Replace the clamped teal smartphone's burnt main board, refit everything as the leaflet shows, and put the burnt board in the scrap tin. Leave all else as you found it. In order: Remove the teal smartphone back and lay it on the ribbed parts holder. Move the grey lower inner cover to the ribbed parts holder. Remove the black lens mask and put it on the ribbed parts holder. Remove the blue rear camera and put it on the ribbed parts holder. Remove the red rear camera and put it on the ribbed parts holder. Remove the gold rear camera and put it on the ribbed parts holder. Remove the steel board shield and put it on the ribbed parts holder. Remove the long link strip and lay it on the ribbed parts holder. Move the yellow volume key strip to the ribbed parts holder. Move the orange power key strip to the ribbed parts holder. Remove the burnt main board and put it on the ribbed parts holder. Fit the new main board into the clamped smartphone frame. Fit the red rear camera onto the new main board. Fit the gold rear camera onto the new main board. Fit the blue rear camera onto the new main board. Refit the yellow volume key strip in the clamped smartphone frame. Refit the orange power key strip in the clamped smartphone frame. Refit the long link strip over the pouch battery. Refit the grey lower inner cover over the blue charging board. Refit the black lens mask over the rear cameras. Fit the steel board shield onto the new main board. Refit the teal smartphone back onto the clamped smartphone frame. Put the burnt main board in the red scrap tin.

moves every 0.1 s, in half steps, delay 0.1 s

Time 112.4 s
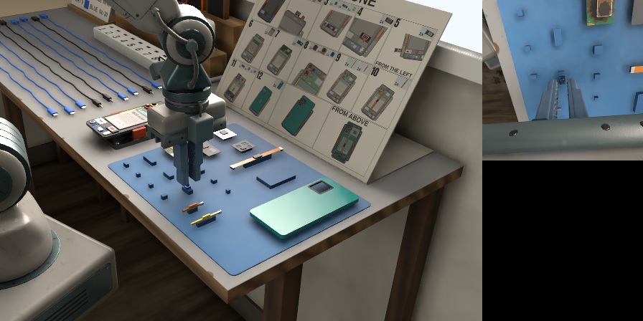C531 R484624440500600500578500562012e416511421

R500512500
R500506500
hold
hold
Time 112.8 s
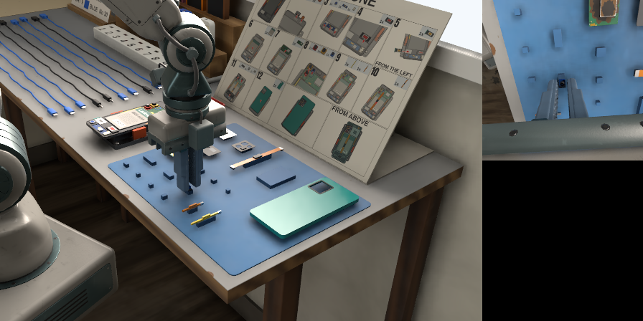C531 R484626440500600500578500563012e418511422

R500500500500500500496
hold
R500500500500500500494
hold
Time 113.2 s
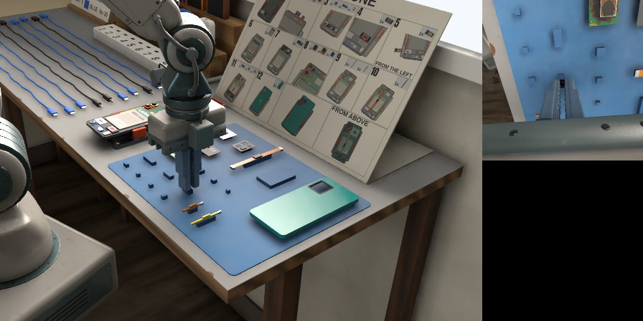C531 R484626440500600500578500563004e418511422

hold
hold
R500496500
R500490500
R500484500
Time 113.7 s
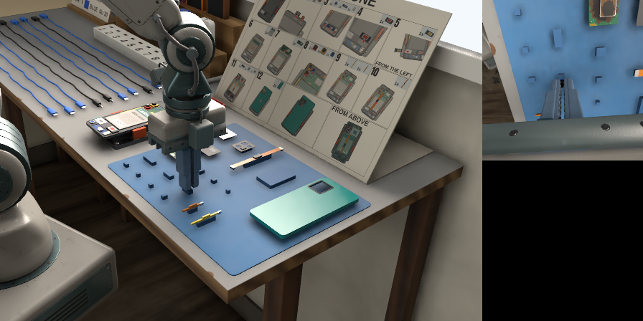C531 R484625440500600500578500563004e418511422

R499478503
R495474518
R488472537
R482472563
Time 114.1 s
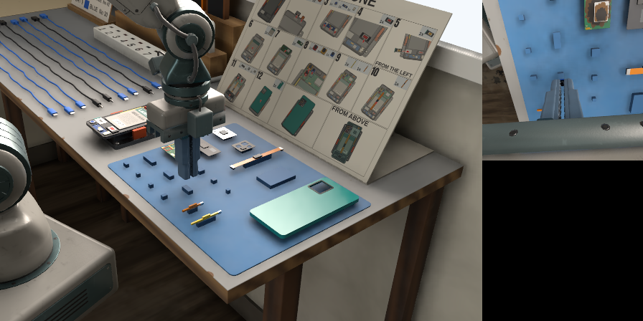C531 R483621442500600500578500563004e415511421

R476474580
R473484593
R470494596
R470500596
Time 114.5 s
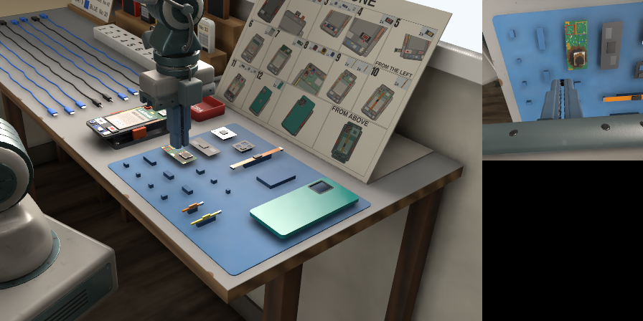C531 R478617458500600500578500563004e413511421

R471500598
R470500596
R470500596
R470502596
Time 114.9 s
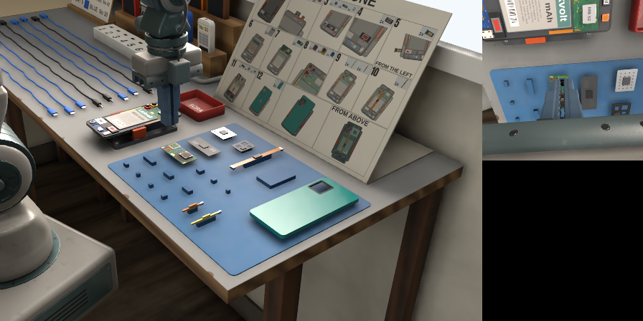C531 R472616478500600499578500563004e417511426

R470502596
R474506587501502502500
R478510572
R485510550
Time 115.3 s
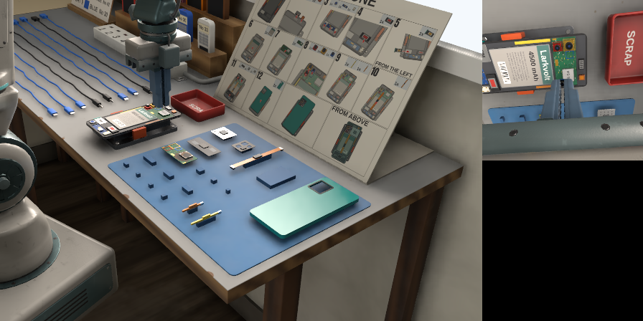C531 R466617497500600499578501562004e424512434

R490506533
R496502515
hold
R500500500
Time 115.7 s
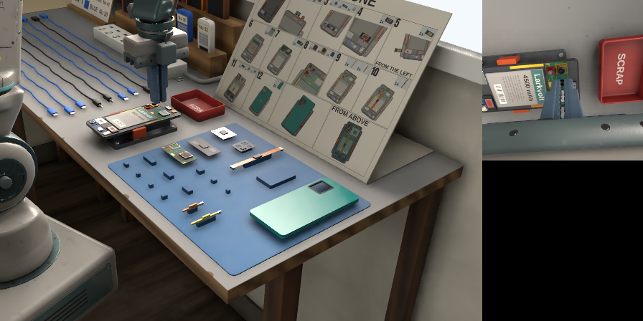C531 R465619503500600500578500562004e427513438

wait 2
R500506500500494500500
R502514499499490498500
R502516499
R500512500
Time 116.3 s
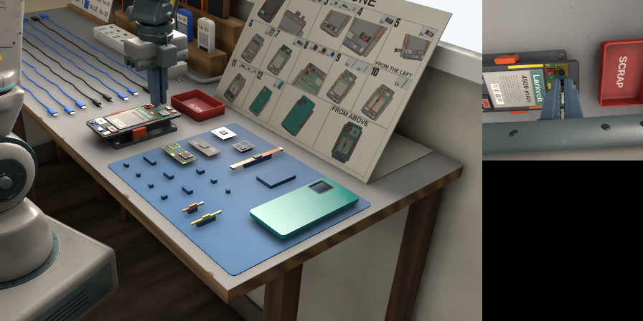C531 R465620503500600499576500565004e428514439

R500508500
R500508500
R500510500
R500512500
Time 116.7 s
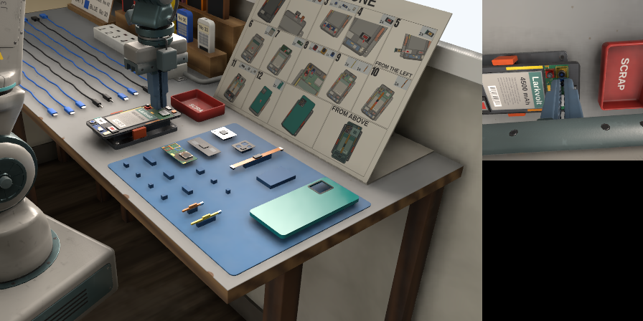C531 R465622503500600500576500566004e429514440

R500512500
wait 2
R500504500
R500500500
R500498500
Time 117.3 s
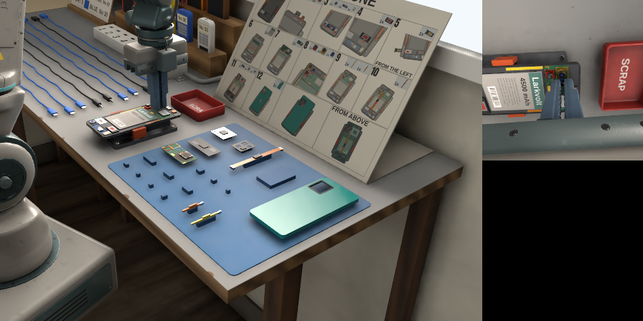C531 R465622503500600500576500566004e429514440

hold
hold
R500498500500500500510
R500500500500500500508
hold
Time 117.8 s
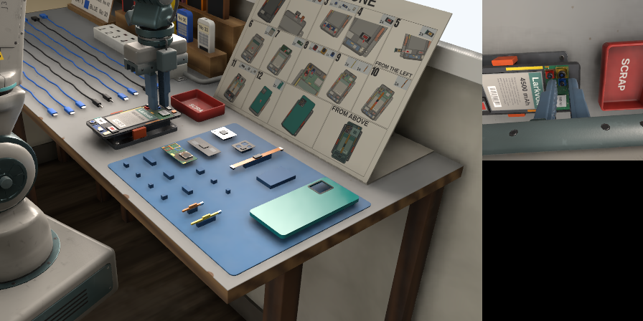C531 R465622503500600499576500566013e429514440

hold
R502494499
R500484500
R502478489
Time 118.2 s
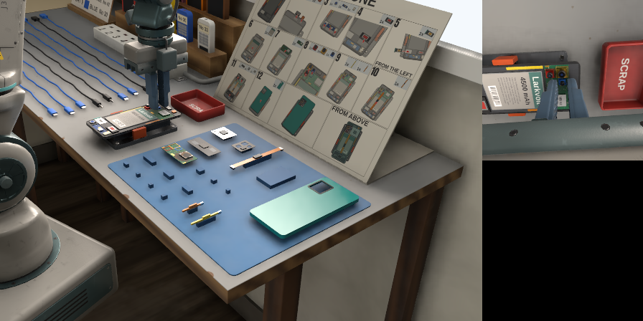C531 R465621503500600499576500566012e429514440

R509484470
R520490443500500500508
R528492419
R532494400500502500500
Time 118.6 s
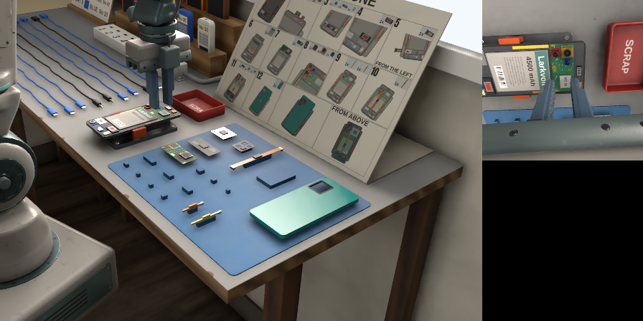C531 R468618495500600500575500566020e425513435

R535496390
R535500390500502500500
R535500390
R535500390500502500500
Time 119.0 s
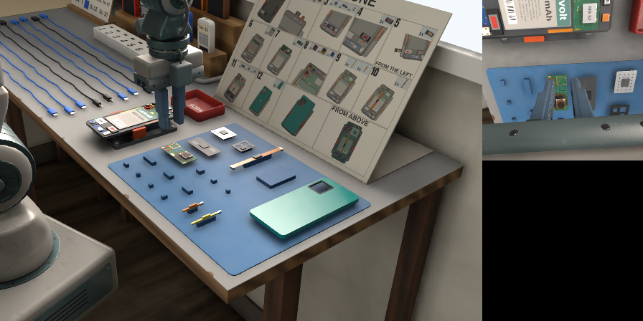C531 R474617473500600500576500565020e418511426

R537500389
R537500389497502499500
R535500390497502499500
R536500392
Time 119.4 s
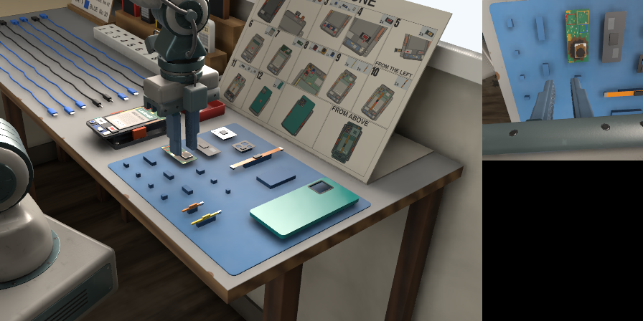C531 R482617450500600500577500564020e414511421

R537502389
R534506396497502499500
R530512408
R525516429
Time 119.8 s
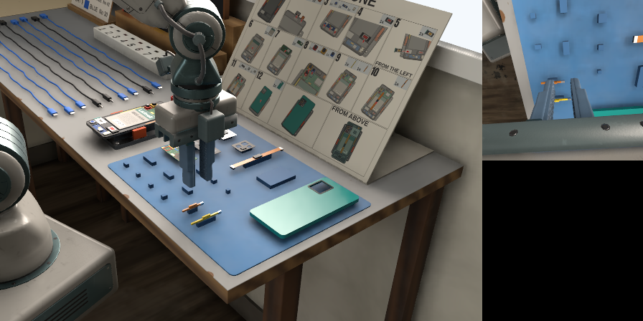C531 R488618429500600500578500563020e415511420

R518514452500502500500
R508508473
hold
R501502497
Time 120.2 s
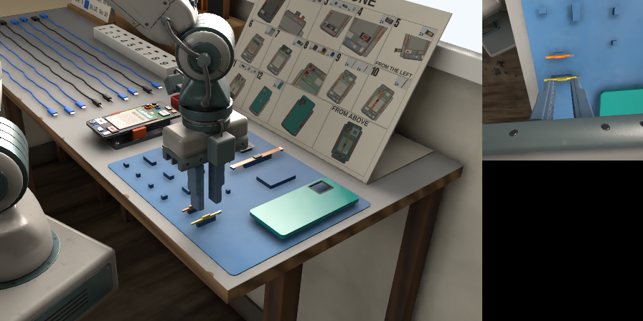C531 R491620420500600500578500562020e419511420

hold
hold
hold
R498506501
R498514501
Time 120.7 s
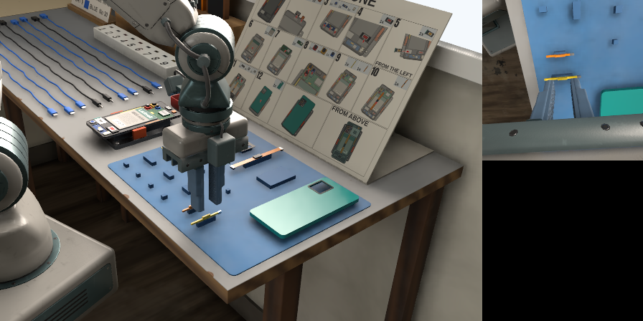C531 R491621420500600500578500562020e419511421

R500520500
R502522499
R500518500
R500512500
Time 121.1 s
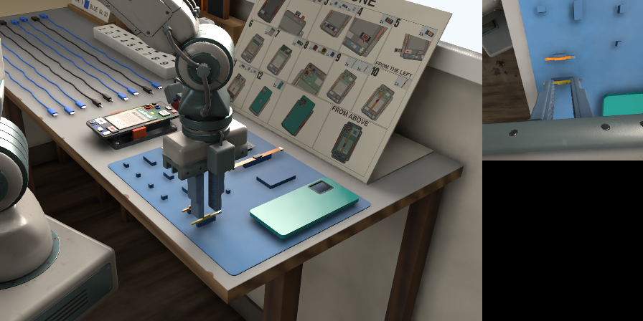C531 R491624420500600500578500562020e422511421

hold
R500502500
hold
R500500500500500500494
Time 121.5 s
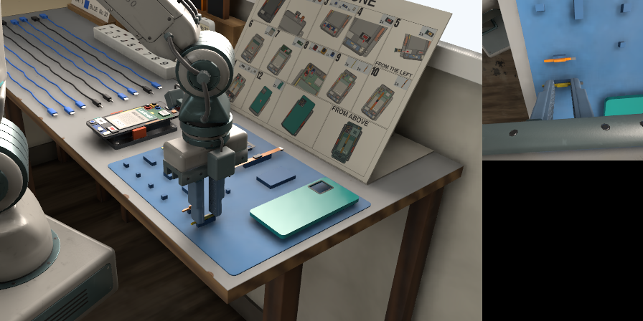C531 R491626420500600500578500562020e423511422

hold
hold
hold
R500500500500500500486
hold
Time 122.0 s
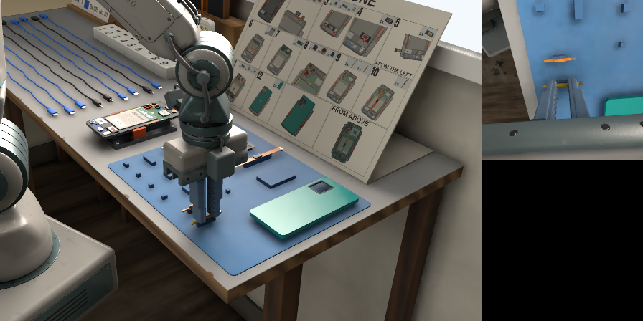C531 R491626420500600500578500562014e423511422

hold
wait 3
R500496500
R498490501
R498484501
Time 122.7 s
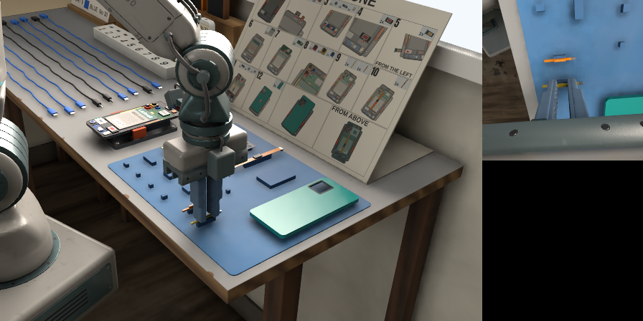C531 R491625420500600500578500562013e423511422

R498478504
R493472519
R482470541
R467472570
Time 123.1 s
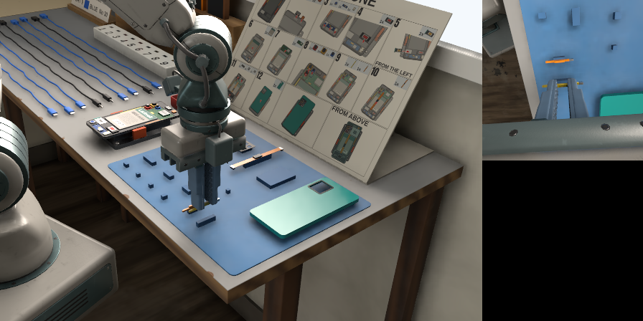C531 R490621422500600500578500562013e419511421

R457476591
R450486602
R448494606
R448500609
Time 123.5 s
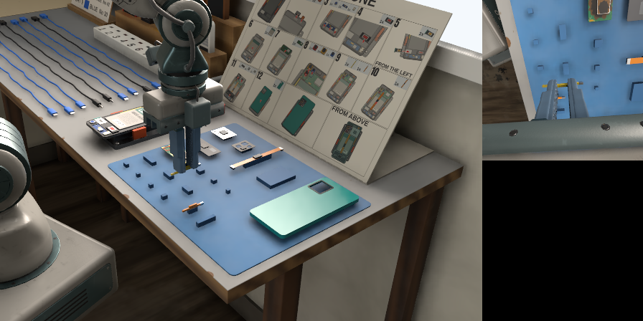C531 R481617441501600499578500562013e411511419

R448500609
R448502609
R449500608
R448500609
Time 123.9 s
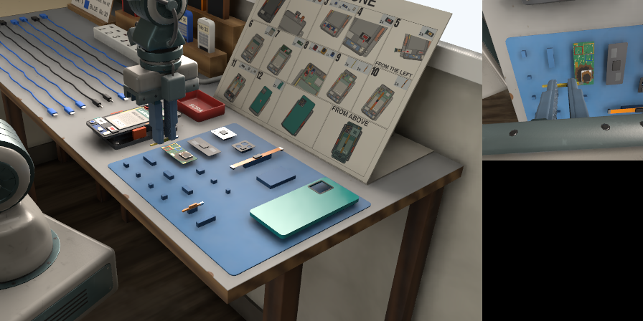C531 R471617463501600499578500562013e409511419

R448500609
R448502609
R449502608
R454506598
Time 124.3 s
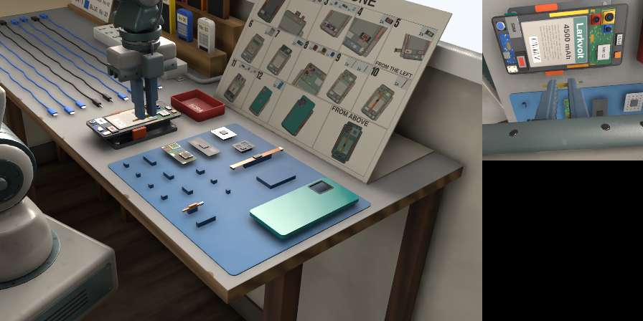C531 R460616485501600499578500562013e414511425

R462510583
R472512559
R484508537
R492504517
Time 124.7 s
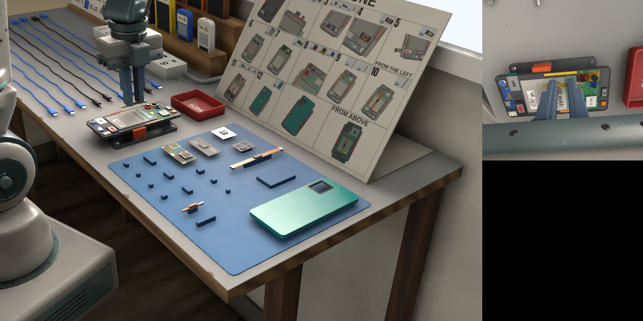C531 R453618500501600499578500562013e421512433

hold
hold
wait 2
R500506500
R502514499501498502500
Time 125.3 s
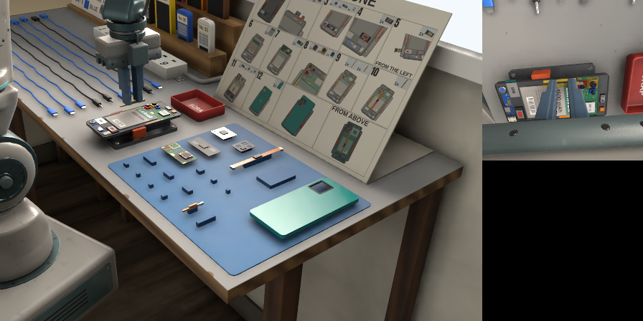C531 R453619501500600500578500562013e422512434

R502516499
R502512499500500500500
R500508500
R500508500
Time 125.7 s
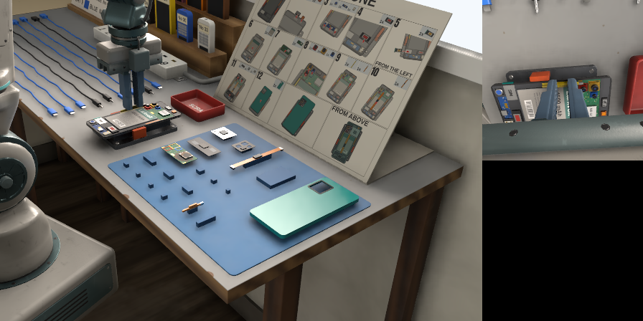C531 R453621501500600500578500563013e423512435

R500510500
R500512500
R500512500
hold
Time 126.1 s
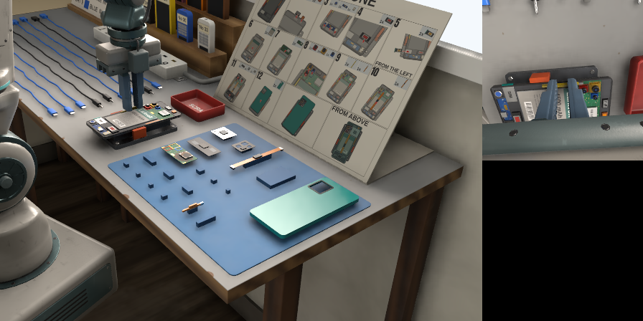C531 R453622501500600500578500563013e423512435

hold
R500506500
R500500500
R500498500
hold
hold
R500498500500500500510
R500500500500500500507
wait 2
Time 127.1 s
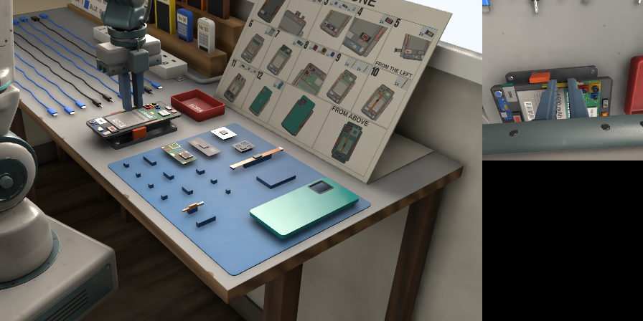C531 R453622501500600500578500563013e423512435

hold
hold
R500494500
R500484500
